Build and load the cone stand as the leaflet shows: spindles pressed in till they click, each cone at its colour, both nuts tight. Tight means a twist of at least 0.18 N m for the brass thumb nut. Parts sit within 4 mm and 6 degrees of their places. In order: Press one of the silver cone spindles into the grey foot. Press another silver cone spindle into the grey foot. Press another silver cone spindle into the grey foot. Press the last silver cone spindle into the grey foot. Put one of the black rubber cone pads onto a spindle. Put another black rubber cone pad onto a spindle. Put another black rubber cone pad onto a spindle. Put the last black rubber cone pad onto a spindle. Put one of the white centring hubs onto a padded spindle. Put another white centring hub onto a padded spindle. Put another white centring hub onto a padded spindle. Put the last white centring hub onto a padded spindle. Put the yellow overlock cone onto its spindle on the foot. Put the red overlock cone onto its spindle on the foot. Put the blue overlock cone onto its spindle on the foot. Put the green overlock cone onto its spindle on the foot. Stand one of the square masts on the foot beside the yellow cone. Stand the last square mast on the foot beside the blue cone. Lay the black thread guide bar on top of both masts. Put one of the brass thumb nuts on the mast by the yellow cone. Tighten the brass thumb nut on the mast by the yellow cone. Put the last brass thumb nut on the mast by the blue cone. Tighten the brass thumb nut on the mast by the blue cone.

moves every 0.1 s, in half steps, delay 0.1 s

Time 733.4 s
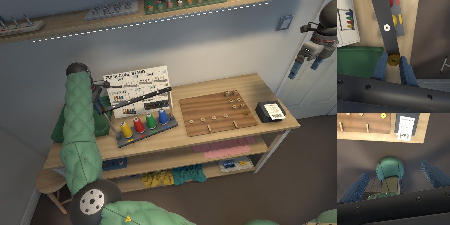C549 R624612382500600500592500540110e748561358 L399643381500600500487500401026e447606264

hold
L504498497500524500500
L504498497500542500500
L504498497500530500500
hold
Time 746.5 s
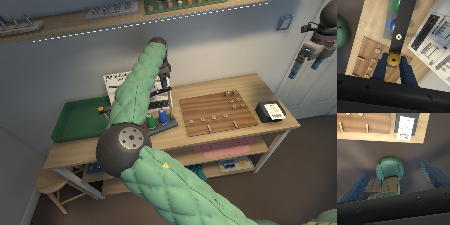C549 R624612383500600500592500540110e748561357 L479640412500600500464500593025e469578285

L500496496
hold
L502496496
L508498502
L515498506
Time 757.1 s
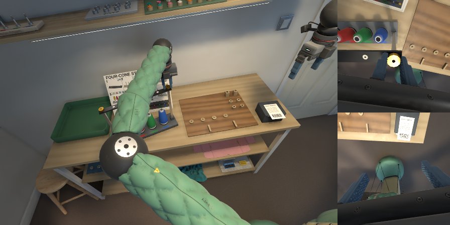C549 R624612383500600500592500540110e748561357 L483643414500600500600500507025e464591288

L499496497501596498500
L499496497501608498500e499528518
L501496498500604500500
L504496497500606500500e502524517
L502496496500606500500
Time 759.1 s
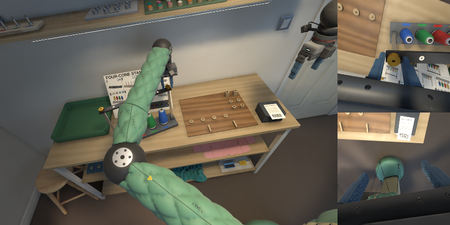C549 R624612383500600500592500540110e748561358 L483643414500600500403500477034e459604289

L502496496500396500500e511492513
L499494497500392500500
L499494497500396500500e511492513
L501498498500394500500
L501498498500394500500e511492513
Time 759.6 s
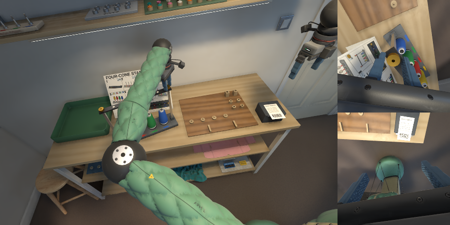C549 R624612382500600500592500540110e748561357 L483643414500600500466500406034e460600289

L501498498500394500500
L502494496500392500500e513488514
L500498496500396500500
L499496497500396500500e513490514
L501498498500396500500
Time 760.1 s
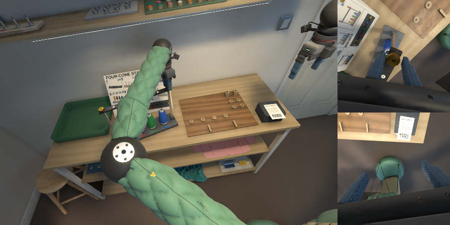C549 R624612382500600500592500540110e748561357 L483643414500600500571500429034e462595288

L502496496500396500500e513488514
L501496498500396500500
L501494498500396500466e515488515
L500498496500426500500
L500496496500470500500
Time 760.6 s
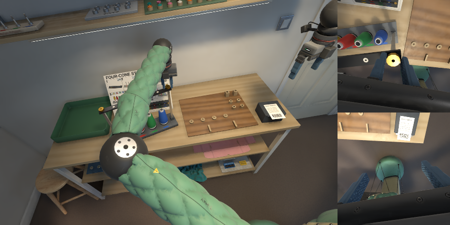C549 R624612383500600500592500540110e748561358 L483643414500600500600500508026e463591288

L499496497
L499496497500502500500
L499496497500534500500
L499496497502576501500e502520517
L499498497502598501500
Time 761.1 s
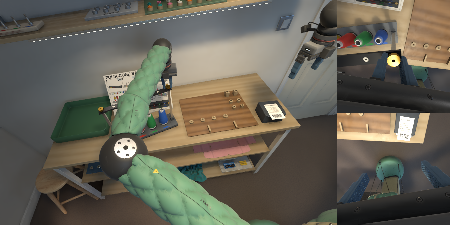C549 R624612383500600500592500540110e748561358 L483643414500600500599500486026e463592288

L502498496500604500500e501526519
L502498496500606500500
L501498498500606500500e503524520
L501498498500608500500
L502498496500606500500e503522515
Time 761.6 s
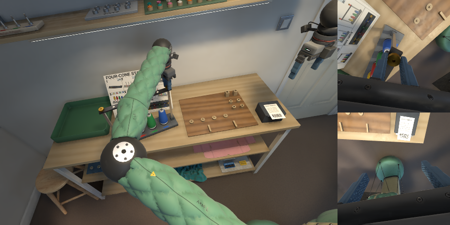C549 R624612383500600500592500540110e748561358 L483643414500600500541500409026e461597288

L500498496500606500500
L499498497500606500500e503522515
L501498498500606500500
L501498498500606500500e504522518
L501498498500608500500
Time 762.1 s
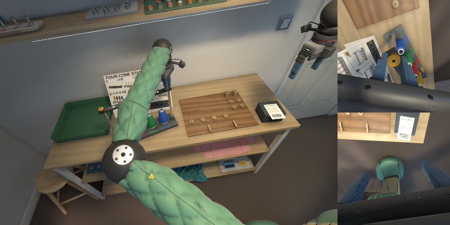C549 R624612382500600500592500540110e748561357 L483643414500600500452500412026e460600289

L500498496501604498500e503518515
L500498496501606498500
L502498496500590500500
L501498498500548500500
hold
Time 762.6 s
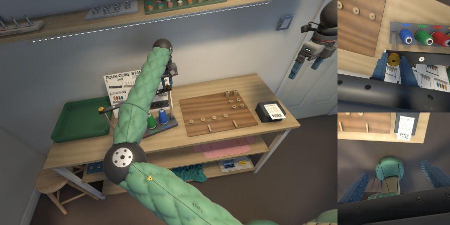C549 R624612383500600500592500540110e748561357 L483643414499600500401499483026e459604289

hold
L502498496500500500510
L501498498500500500508
hold
hold
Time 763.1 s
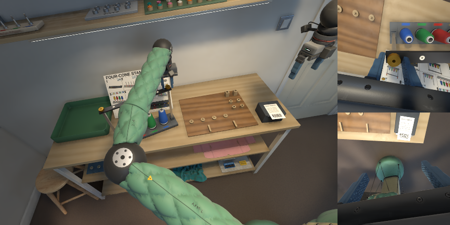C549 R624612383500600500592500540110e748561357 L483643414500600500401500485034e460605290

L500496496501498498500
L500496496501464498500e508496514
L499496497500420500500
L501494498500398500500e512492516
L501496498500394500500
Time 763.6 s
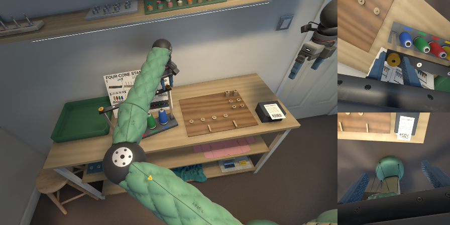C549 R624612382500600500592500540110e748561357 L483643414500600500421500438034e460602289

L502496496500396500500e511492513
L500498496500392500500
L499496497500394500500e512490516
L499498497500394500500
L501496498500394500500e513490514
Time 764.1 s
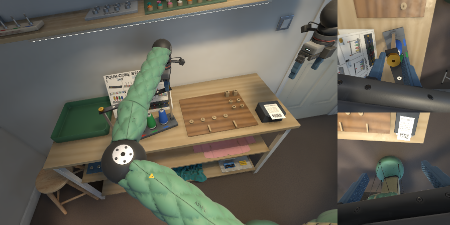C549 R624612383500600500592500540110e748561357 L483643414500600500500500400034e461599288

L502498496500394500500
L501494498500394500500e513490514
L501496498500392500500
L502496496500394500500e515488515
L500500496500394500500
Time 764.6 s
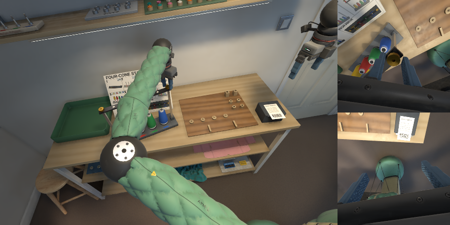C549 R624612383500600500592500540110e748561357 L483643414500600500590500456034e462594288

L501496498500394500500e515488515
L501496498500416500466
L499496497500456500500
hold
hold
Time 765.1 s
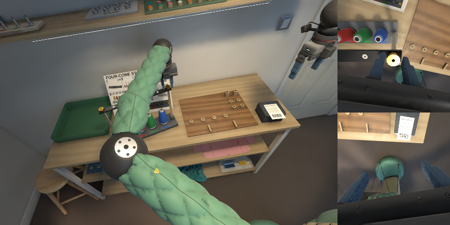C549 R624612383500600500592500540110e748561358 L483643414500600500599500515034e464591288

hold
hold
hold
hold
L501496498500520500500
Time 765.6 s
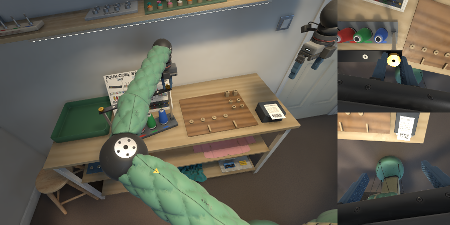C549 R624612383500600500592500540110e748561357 L483643414500600500599500515026e463591288

L501496498500564500500e504518518
L502496496500596500500
L500496496501602498500e500524516
L500496496501606498500
L501496498500608500500e503524520
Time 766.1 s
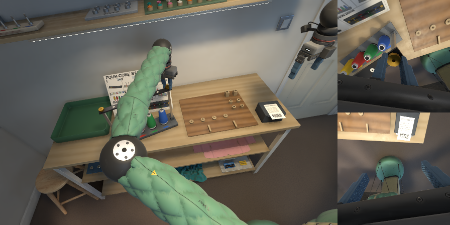C549 R624612383500600500592500540110e748561357 L483643413500600500577500437026e462595288

L503496499500604500500
L504496497500608500500e503524520
L502496496500606500500
L501496498500606500500e504522518
L499496497500606500500
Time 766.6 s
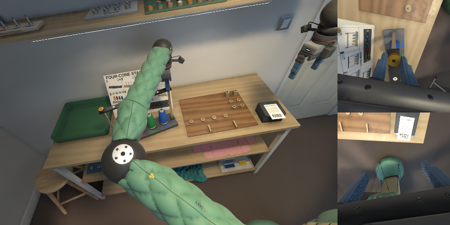C549 R624612383500600500592500540110e748561357 L483643414500600500487500401026e461599289

L500496496500606500500e504520518
L500496496500608500500
L501496498500606500500e505520519
L501498498498606499500
L502498496500596500510e505518519
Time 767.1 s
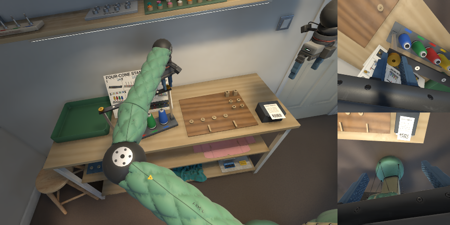C549 R624612382500600500592500540110e748561357 L483643414500600500414500450026e460603289

L500496496500562500508
L499496497500522500500
L501498498
L501500498500492500500
L501498498500454500500
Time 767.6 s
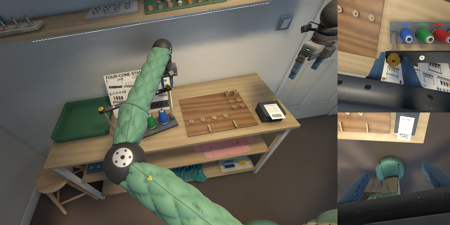C549 R624612383500600500592500540110e748561357 L483643414500600500401500483034e460604289

L499496497500414500500e510494515
L500496496500396500500
L502496496500394500500e510492510
L501498498500392500500
L501496498500394500500e511492513
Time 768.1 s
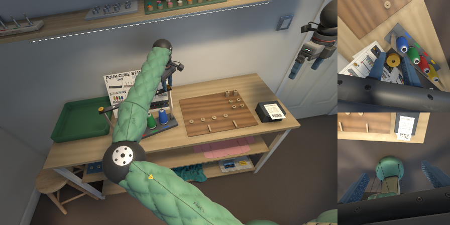C549 R624612382500600500592500540110e748561357 L483643414500600500454500411034e460601289

L501498498500394500500
L499496497500394500500e513488514
L500496496500394500500
L502494496502396501500e511492513
L501496498500394500500
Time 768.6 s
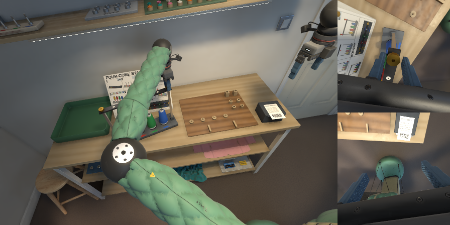C549 R624612383500600500592500540110e748561357 L483643414500600500552500415034e461596288

L501496498500394500500e515488515
L501498498500394500500
L499496497500392500500e513488514
L499498497500392500466
L502496496500424500500e513494514
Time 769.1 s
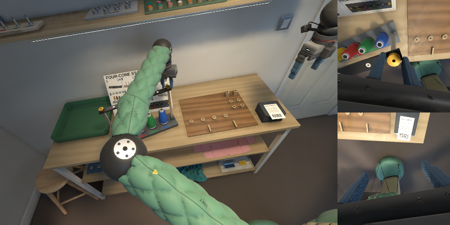C549 R624612383500600500592500540110e748561358 L483643414500600500600500500034e463592288

L500498496500466500500
hold
hold
L499496497500528500500
L501496498500572500500e502522517
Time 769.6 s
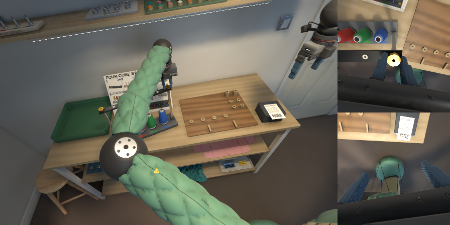C549 R624612383500600500592500540110e748561357 L483643414500600500599500511026e464591287

L501496498500598500500
L502496496500604500500e499528518
L502496496501608498500e500524516
L502496496501606498500
L501496498500606500500e503524520
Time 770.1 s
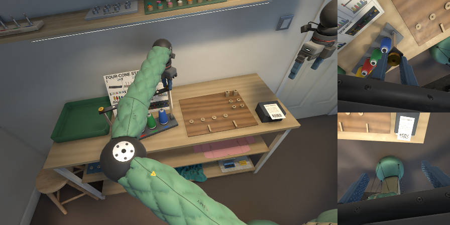C549 R624612383500600500592500540110e748561357 L483643414500600500561500420026e461596288

L501496498500608500500
L501496498500606500500e504522518
L502496496500606500500
L502496496500604500500e504522518
L502496496500604500500e505518516
